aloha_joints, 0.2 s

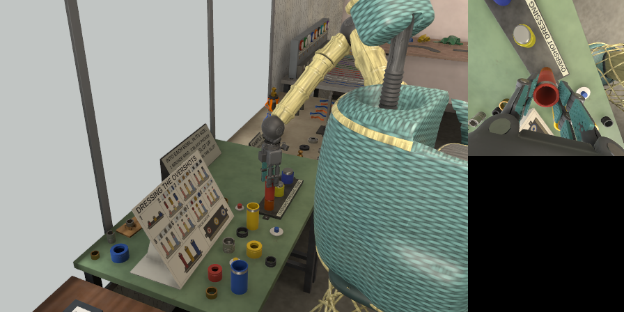R joints 125 48 27 131 -96 -49 -164, 532 -265 152, 1 0 -100, -83 56 -1, 38. Torso joints 823. Base. Camera -237 1031 1064, 52 -71 -47, -81 -59 0
[2.177, 0.837, 0.477, 2.289, -1.668, -0.857, -2.854, 0.34, 0.823, 0.000, 0.000, 0.000]

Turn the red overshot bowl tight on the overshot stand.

[2.172, 0.843, 0.486, 2.290, -1.670, -0.867, -2.671, 0.26, 0.824, 0.000, 0.000, 0.000]
